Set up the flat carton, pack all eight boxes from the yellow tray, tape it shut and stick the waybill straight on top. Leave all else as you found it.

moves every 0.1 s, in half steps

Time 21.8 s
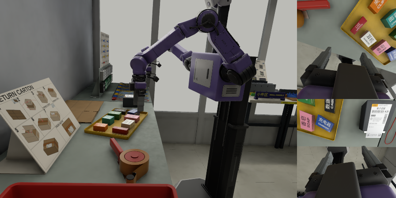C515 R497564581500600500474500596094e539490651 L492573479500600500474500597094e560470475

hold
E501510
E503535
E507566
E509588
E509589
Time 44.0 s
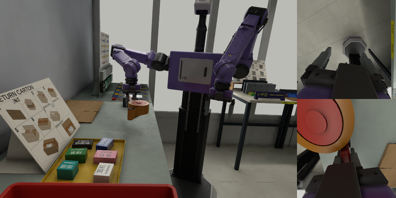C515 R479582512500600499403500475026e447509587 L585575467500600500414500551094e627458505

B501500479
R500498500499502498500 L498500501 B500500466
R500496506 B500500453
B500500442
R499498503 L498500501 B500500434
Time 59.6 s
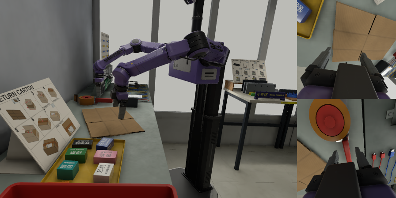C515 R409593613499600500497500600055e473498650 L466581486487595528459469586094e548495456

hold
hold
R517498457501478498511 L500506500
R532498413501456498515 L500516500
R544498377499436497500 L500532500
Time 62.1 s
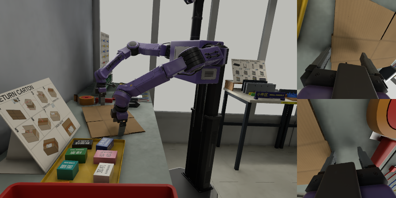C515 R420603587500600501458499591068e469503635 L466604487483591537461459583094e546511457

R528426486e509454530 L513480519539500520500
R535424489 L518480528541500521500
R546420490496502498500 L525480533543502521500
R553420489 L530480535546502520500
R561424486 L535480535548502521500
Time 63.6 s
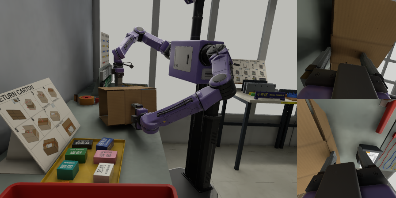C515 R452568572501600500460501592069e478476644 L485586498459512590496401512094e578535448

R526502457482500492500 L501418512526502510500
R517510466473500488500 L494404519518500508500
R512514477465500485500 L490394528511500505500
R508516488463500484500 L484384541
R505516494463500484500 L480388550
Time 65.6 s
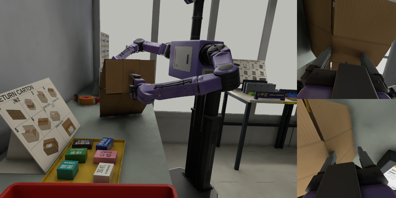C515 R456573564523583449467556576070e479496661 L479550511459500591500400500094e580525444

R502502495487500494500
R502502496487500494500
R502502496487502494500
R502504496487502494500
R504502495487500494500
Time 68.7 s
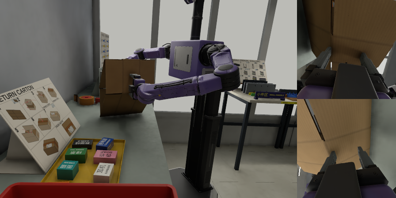C515 R458576559537543417483591539070e481515665 L479550511459500591500400500094e580525444

R501500498491502496500
R502502496489500495500
R503502497487500494500
R502502496487500494500
R502502496487500494500
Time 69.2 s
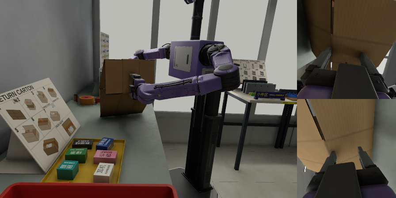C515 R458577559538535414487594532070e482518665 L479550511459500591500400500094e580525444

R502500496489500495500
R502500496488500497500
R503502497489500495500
R503502497487500494500
R502502496487500494500
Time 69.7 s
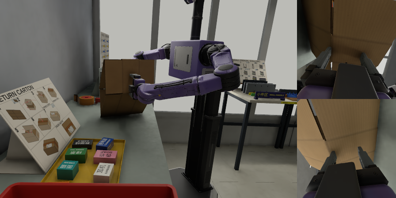C515 R459577558539524411491597523070e481521664 L479550511459500591500400500094e580525444

R501502498487500494500
R502502496489500495500
R502502496489502495500
R502502496489500495500
R502502496487500494500
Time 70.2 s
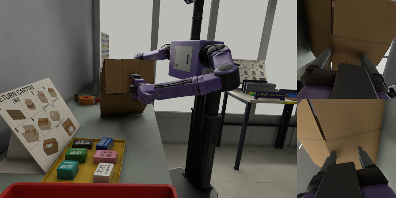C515 R459578557540515410494599513070e482524662 L479550511459500591500400500094e580525444

R501502498487500494500
R502502496489502495500
R502502496489500495500
R502502496489500495500
R502502496487500494500
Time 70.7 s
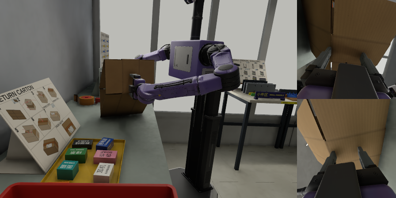C515 R459578557540504409498600504070e482528660 L479550511459500591500400500094e580525444

R501502498489500495500 L501504498
R501502498493500497500 L506520485e505512502
R500500500 L513542471e512518503
R499500502 L519564458
L520578454
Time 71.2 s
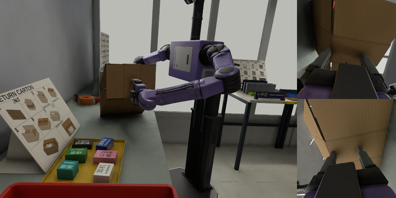C515 R459578557540500408500600500070e482530659 L482557506459500591501400500094e582527444

R498500504 L520592454
L519602458
R498498504 L516606463
L513606471
L510588483
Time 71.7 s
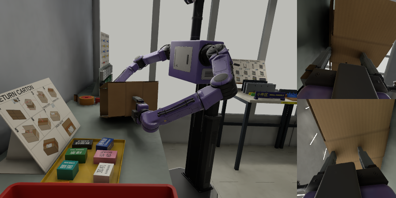C515 R459578557540500408500600500070e482530660 L485579498460500591501400500094e580534447

L506566492
L502548495e488526517
L502542496e490526517
L501530498
hold
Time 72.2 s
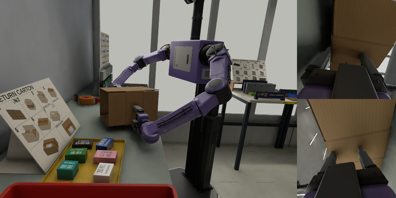C515 R459578557540500408500600500070e482530660 L486589496460500591501400500094e577541451

hold
hold
R503514497 L498498504
R505524494 L497500507
R505524494 L496500509
L496498509
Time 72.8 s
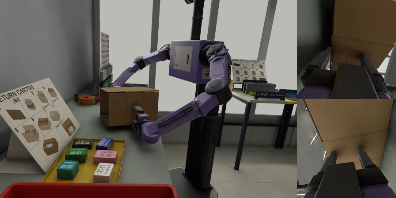C515 R459580557540500408500600500069e482531658 L486590497459499591501400500094e576541452

R504496495 L497490507
R503480493501500498500 L497476507500500496500
R497460492506500485500 L496458505505500485500
R492444488513500471500 L496446505511500470500
R488438488517500462500 L494440504515500461500
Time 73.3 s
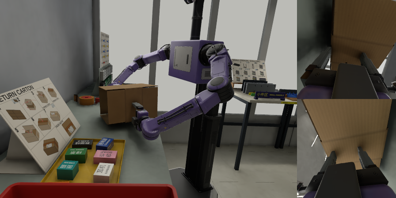C515 R458576557540500408508600504070e481528660 L486584497459499591494400496094e578538449

R486438487517500457500 L494440504518502455500
R486444487518500455500 L494444504518502455500
R486452487518500455500 L494452504518502455500
R486460487518500455500 L494458504518500455500
R486466487517500457500 L496462505518502455500
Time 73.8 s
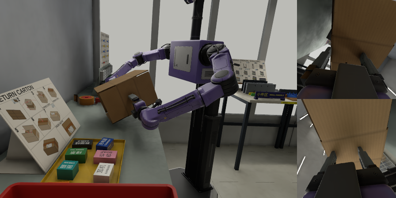C515 R455565555540501408539590518070e480522660 L485572496459499591462409482094e580530446

R489470486518500455500e492490492 L495466502518502455500
R489476486517500457500e494494493 L495470502519502456500
R488482488518500455500 L494474504519502456500
R488486488517500457500 L494480504518502455500
R488492488518500455500 L494484504518502455500
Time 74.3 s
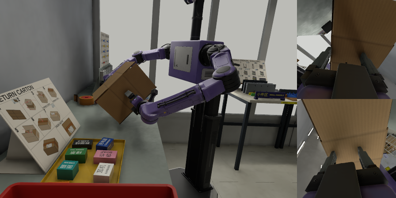C515 R451560554540500409566569529070e478520659 L484566496459499591435430470094e580526444

R488496488518500455500 L494488504518502455500
R490502489519500456500 L494494504518502455500
R490508489519500456500 L492498503518502455500e490500502
R491514490517500457500 L492504503519502456500
R490518489517500457500 L492508503519502456500
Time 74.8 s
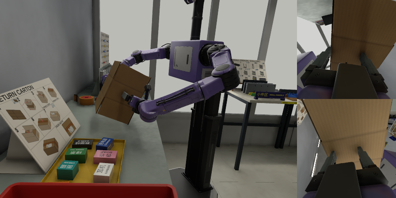C515 R448562552541500409584539537070e476519655 L482564495458499591417460462094e579525444

R491528490518500455500 L494516504519502456500
R491534490519500456500 L492522503517504457500
R493542490519500458500 L492528503518504460500
R493542490516500463500 L492532503516504463500
R497540492510502474500 L494532504511502474500
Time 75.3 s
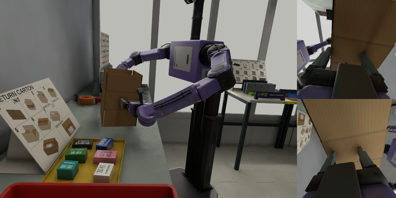C515 R446569551541500409591506541070e474522649 L480569494459499591409493459094e575526445

R501534494 L498532505
R502520495 L499522506
R502510495500500500500
R502500495 L501502507
hold
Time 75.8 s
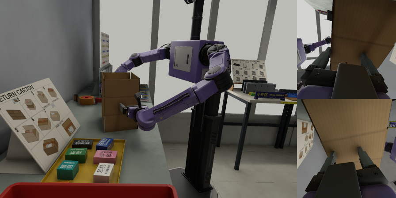C515 R446574551541500409591499541070e474525646 L480574494458500591409500458094e573528446

hold
R494474528499498508496 L510476474493508501500
R486452555497494516484e507472543 L515454446484516506500
R488434567497488536500e509458554 L513434436470526513500
R502432549496482549472 L503434458456536520500
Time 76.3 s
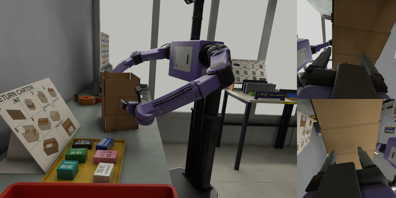C515 R444567559544505410589512544070e475521652 L482566487467508594406491468094e574523445

R511432534495478561500 L492432473448542523500
R513434525496476564462 L486434476444546523500
R513434525496476564500 L485434476444546523500
R513432525496476564488 L486434476444546523500
R512434527494476563500 L487434475443544525500
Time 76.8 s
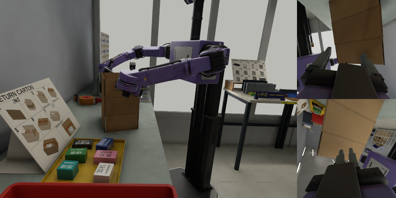C515 R447552565552525418565551557018e478509660 L479552481494544590405469509094e564510446

R510434526496474564490 L485434474443544525500e456440520
R510440522496474564500 L482438477443544525500e455442524
R510446517496476564495 L479444484444544523500e457446527
R509458510497476562500 L477452498444544523500
R509468504497476562500 L473458512444544523500
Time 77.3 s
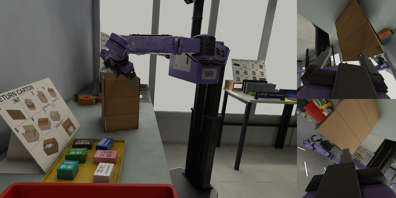C515 R449540569548547426522575563000e482501667 L475540477509578562422466553094e555497451

R509480495497476562500 L469468530444546523500
R509492489494476563500e510496513 L465478544444544523500
R508502482494476563500 L463486558444544523500
R507508479494478563500 L460490565446544524500e464466541
R509510475496478564500 L458490569445544526500e460468546
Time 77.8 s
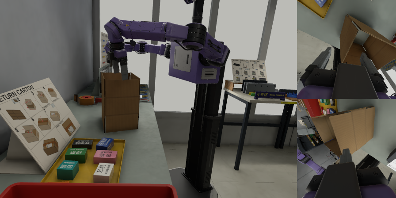C515 R451540566534565432474576559000e484499669 L467535488507597521451485586094e546487459

R508508477496480559500 L458488565448542523500e461474548
R505504483497484540500 L472490544464530517500
L486494522
R499500497500498504500
L501502498499500502500
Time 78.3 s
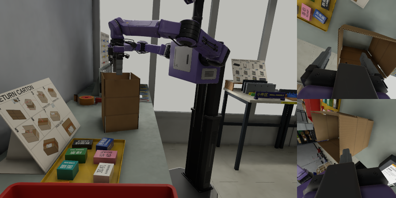C515 R452540563524570433452568555000e484499670 L462534496500600500467500594094e541483466

R501500498
hold
hold
hold
hold
